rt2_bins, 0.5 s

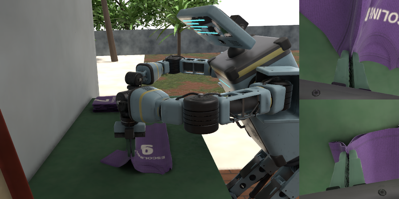R 572 -223 62, 0 -1 -100, -100 0 0, 3. L 571 207 70, 0 0 -100, -100 1 0, 4. Base. Camera 496 1131 539, 0 -96 -27, -100 1 -3

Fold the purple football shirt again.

0 109 128 155 128 128 128 255 107 129 160 128 128 128 255 128 128 128
